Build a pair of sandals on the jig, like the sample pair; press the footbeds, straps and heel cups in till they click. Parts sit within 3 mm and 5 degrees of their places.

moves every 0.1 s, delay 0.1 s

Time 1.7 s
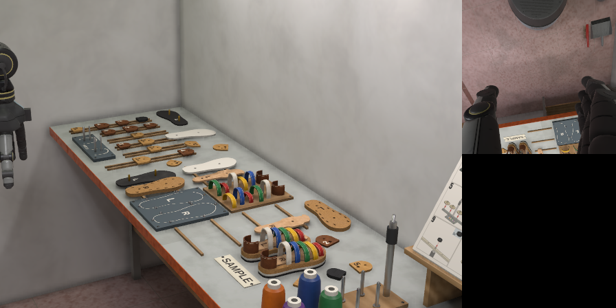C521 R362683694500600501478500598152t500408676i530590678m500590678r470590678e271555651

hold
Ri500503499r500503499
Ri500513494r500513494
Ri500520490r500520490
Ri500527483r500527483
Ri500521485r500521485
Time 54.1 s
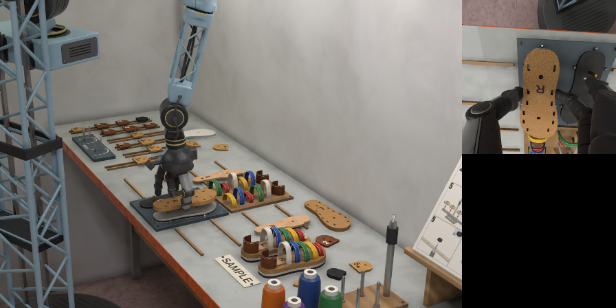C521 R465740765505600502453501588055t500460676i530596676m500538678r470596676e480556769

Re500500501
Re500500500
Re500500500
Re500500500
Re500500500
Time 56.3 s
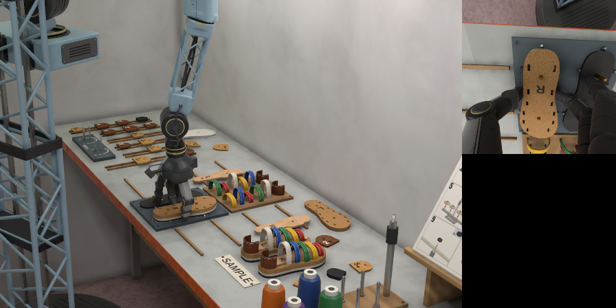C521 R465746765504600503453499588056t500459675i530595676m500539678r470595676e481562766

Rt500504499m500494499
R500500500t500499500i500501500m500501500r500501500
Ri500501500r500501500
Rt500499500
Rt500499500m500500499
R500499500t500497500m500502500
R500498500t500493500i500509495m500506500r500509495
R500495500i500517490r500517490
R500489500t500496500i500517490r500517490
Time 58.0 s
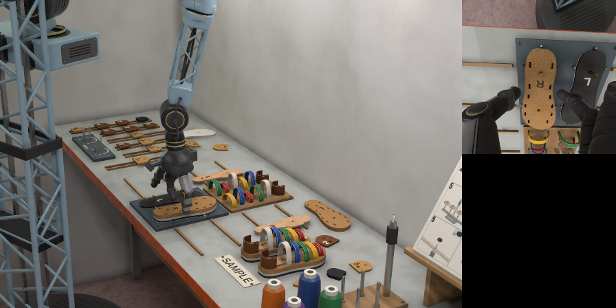C521 R465741765504600503453499589070t500452675i530625657m500546678r470624658e479557766

R545495491500500501500t500510500m500490500
R554495488499500501500t500503500m500495500r500500501
R558494488499499501500t500512498i500497503m500482496r500495504
R559493488t500502500i500500499m500499500r500499500
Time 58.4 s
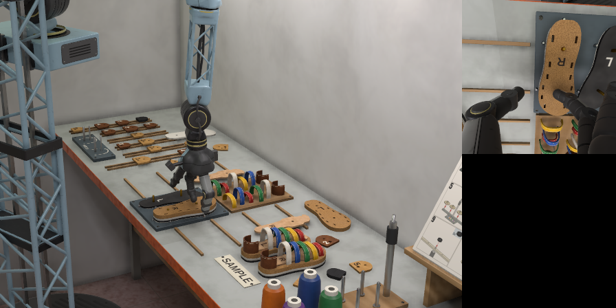C521 R483739762503600503453499588055t500459676i530625657m500537678r470625657e477554762

R559493487t500501500i500501499m500499500
R558494487499500501500t500499501i500502498m500505502r500503497
R558494488t500500501r500503497
R559494489r500503497
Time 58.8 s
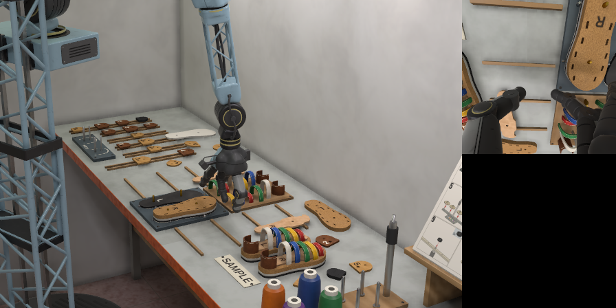C521 R507736757501600502453499588049t500462675i530625657m500534678r470618663e475554754

R558495487499500500500r500503497e501515491
R558496487e504520495
R555502490r500505496e507527498
R548511491500500500500r500506495
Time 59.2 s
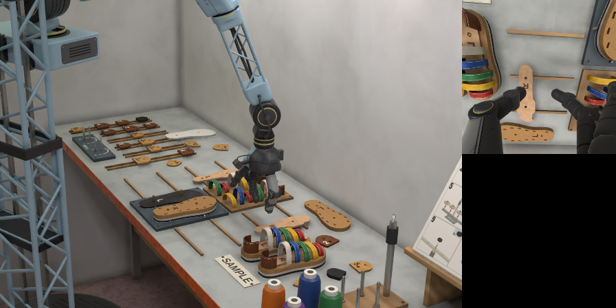C521 R530735753500600501452499588049t500463676i530624657m500535678r470615665e475561750

R533520493r500505496
R517526496r500505496
R505523499499500499500r500505496
R500514500r500505496
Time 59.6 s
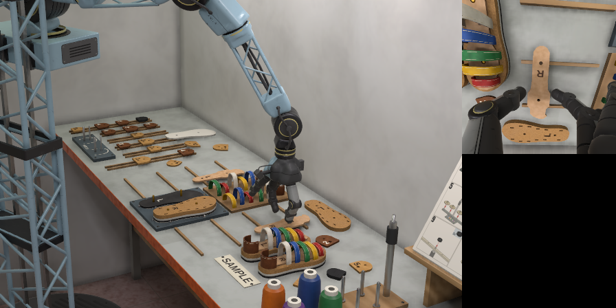C521 R542744750499600501452499588049t500463676i530624657m500535678r470621660e478577749

hold
hold
Rr500502498
hold
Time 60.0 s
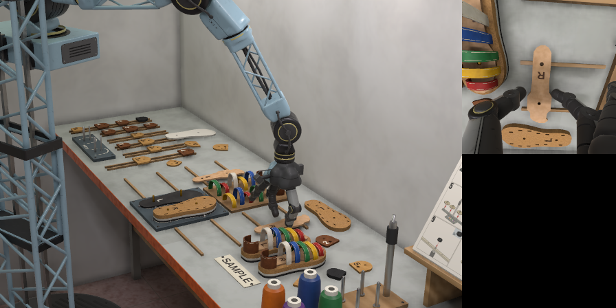C521 R542745750500600501453500588049t500463676i530624657m500535678r470623659e479578749

hold
R499506502
R499513503
R499517503
R500514501499500500500
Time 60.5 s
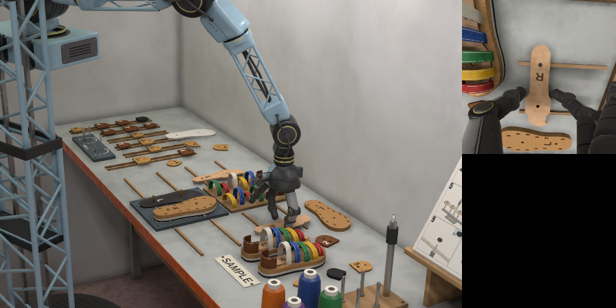C521 R542749751500600501452499588049t500463676i530624657m500535678r470623659e479581750

R499508500
R499504501
hold
hold
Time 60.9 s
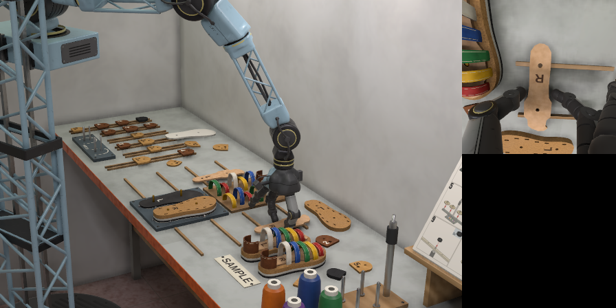C521 R542750751500600499452501588048t500463676i530624657m500534678r470623659e480582751

R500502500t500504500m500497500r500502498
R500501500t500505500m500496500
R500500500
Rt500505500m500496500
Rt500505500m500496501
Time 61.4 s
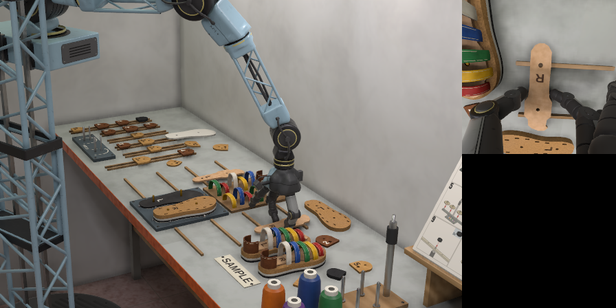C521 R542750751500600499452501588042t500466676i530624657m500531678r470622659e480582751

Rt500505500m500496501
Rt500502499m500497499
Rt500505498i500495504m500492497r500499500
Rt500509497i500493506m500486495r500495504
Ri500492506r500493506
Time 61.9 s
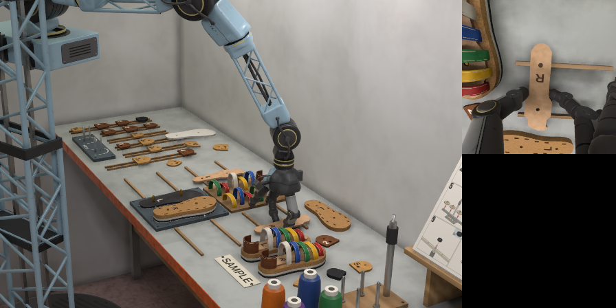C521 R542750751500600500452500588038t500468676i530623658m500529678r470621660e480582751

Rt500510497i500492506m500486496r500494505
R499499500i500492506r500495503
R497490500i500492505r500496503
R494480501t500508498i500492505m500488497r500498501
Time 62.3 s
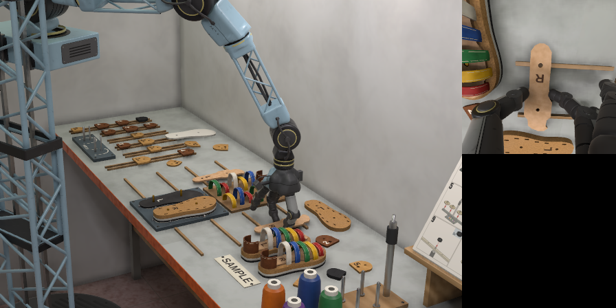C521 R541750751500600500452500588036t500469675i530612667m500528677r470609670e480581751

R481474505t500507499i500492505m500490498
R467476509501500500500t500504500i500492505m500494499
R455481511501500499500i500492504r500499501
R450486512t500504499i500496502r500497501
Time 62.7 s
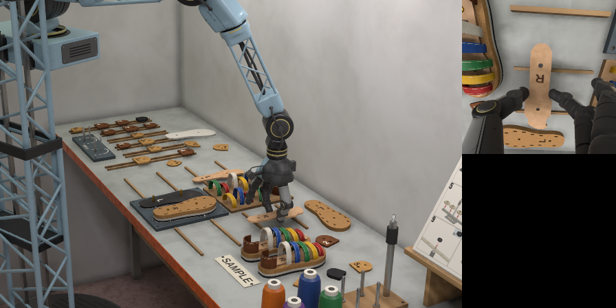C521 R535742753500600500453500588037t500469676i530604672m500529678r470608670e478570751

R448491513i500499500r500499500
R448493514501500500500i500501499r500501499
R448493513i500502499r500498501
R447493512501500500500
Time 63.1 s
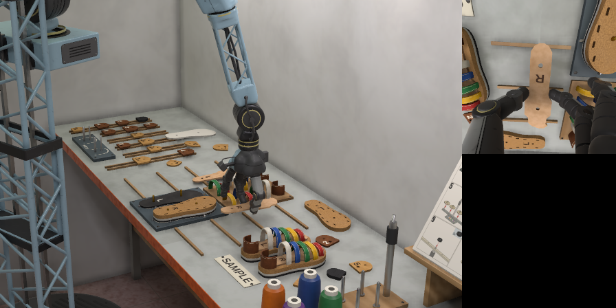C521 R514737757502600501453501588037t500468676i530600673m500529678r470607670e476558755

R448493513i500502499
R447494513501500500500
R448494513t500505499m500493498r500498501
R448496512500500499500t500504499
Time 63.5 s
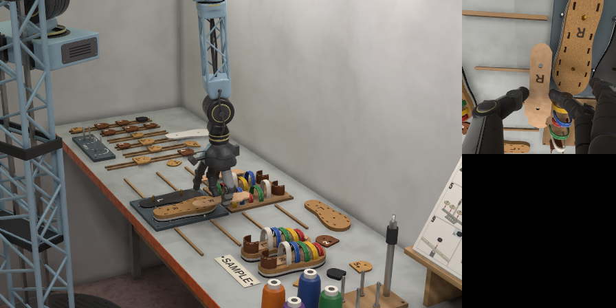C521 R493735762503600502453500588037t500468676i530602672m500529678r470604672e476550761

R450501512500500499500e506501521
R454507512e507509516
R468514508e508517509
R483517504e509519508
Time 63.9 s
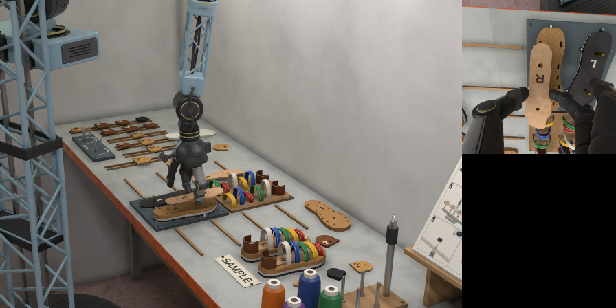C521 R473735767505600502453501588037t500468676i530602672m500529678r470602673e478550769

R493514502e506515503
Re502508500
R499502500e501502500
Re500501499
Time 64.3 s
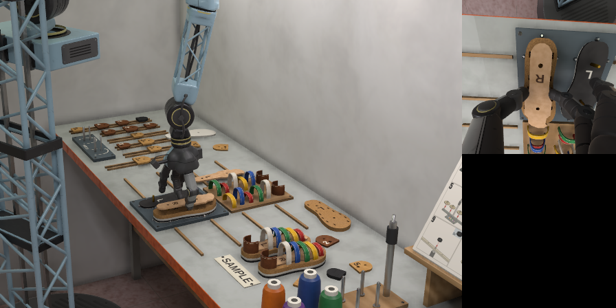C521 R469740768504600502453500588037t500468676i530602672m500529678r470602673e480556771

Re500501500
hold
hold
hold
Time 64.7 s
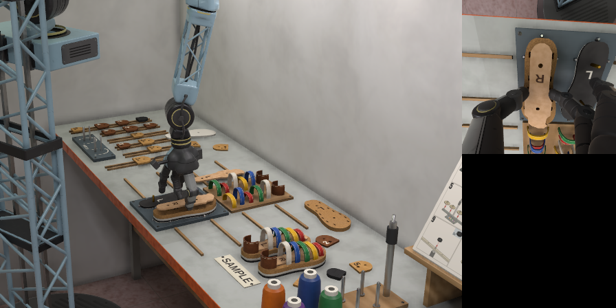C521 R469740767504600502453500588037t500468676i530602672m500529678r470602673e480556771

hold
R499500500501500499500
R498500500501499498500
hold
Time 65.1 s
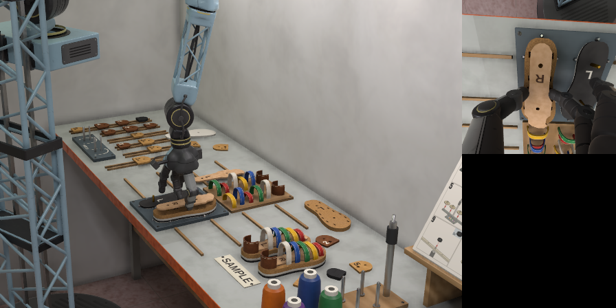C521 R468740768505600503453500588037t500468676i530602672m500529678r470602673e480556771

R499500500500500499500
hold
hold
R500500500
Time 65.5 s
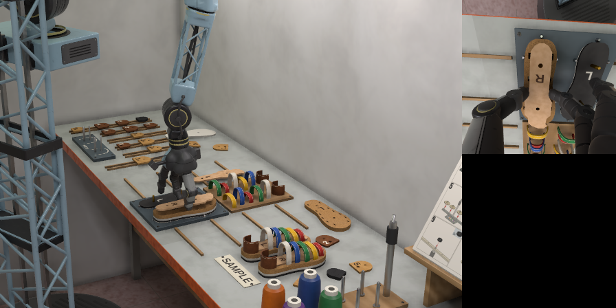C521 R468740767506600503452501588037t500468676i530602672m500529678r470602673e480556770

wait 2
Rt500502499m500497499
R500499500t500499500m500499500
Rm500501500
hold
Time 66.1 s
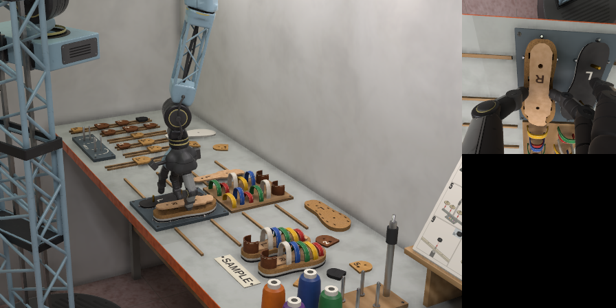C521 R468740767506600503452501588039t500467676i530602672m500529678r470602673e480556771

Rt500499500m500501500
R500499501m500501500
R500498501t500495500i500511494m500505500r500511493
R500497500t500495500i500514491m500506500r500516489
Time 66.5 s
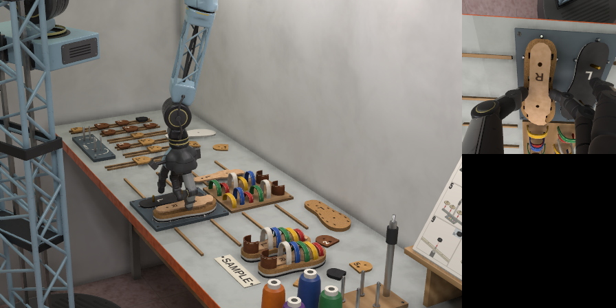C521 R468740768506600503452501588041t500466676i530603672m500531678r470603673e480556771

R500494500i500515490r500516489
R500492500i500512491r500512491
R500493500i500509493r500508494
hold
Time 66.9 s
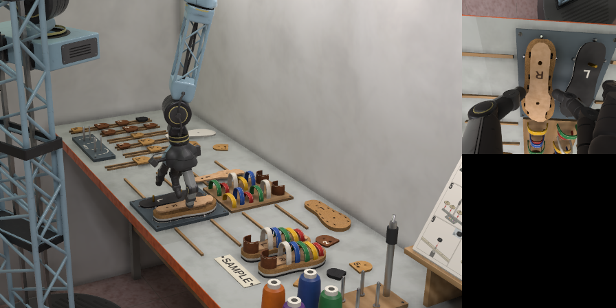C521 R468737768506600503452501588051t500462676i530622659m500536678r470622659e479553771

Rr500502498
hold
Ri500501499r500501499
Rr500504496
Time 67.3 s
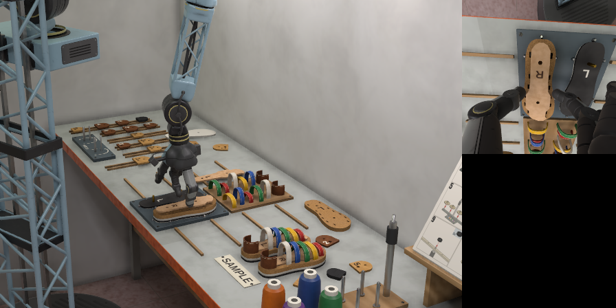C521 R468737767506600503452501588051t500462676i530624657m500536678r470622660e479553771

Rr500504496
R500500500500500501500
R500499500499500503500
R500500500498500504500r500503497
R500501500498500504500r500503497
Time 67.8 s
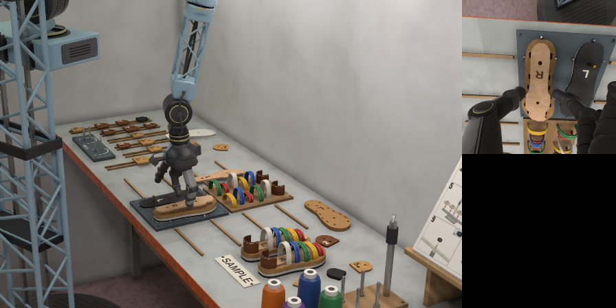C521 R468737767505600502452500588051t500462676i530624657m500536678r470622660e479553771

R500506500498500503500
R500510500499500502500
R500511500r500503497
R500506500
